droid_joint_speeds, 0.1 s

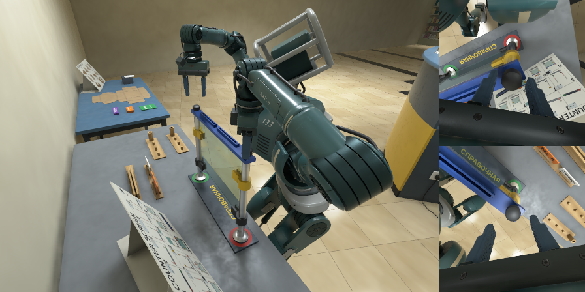R joints 154 33 -118 97 142 -98 160, 359 -153 444, -2 1 -100, 96 -27 -2, 56. L joints 153 57 -99 129 145 -102 60, 219 198 394, -1 0 -100, 26 96 -1, 46. Torso joints 362. Base. Camera 340 710 721, -7 -85 -52, -100 9 0

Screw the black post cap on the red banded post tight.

[-0.01, -0.02, 0.00, -0.04, 0.00, -0.01, -0.01, 0.49, -0.10, -0.02, 0.08, -0.03, -0.01, -0.06, 2.06, 0.58, -0.006, 0.000, 0.000, 0.00]
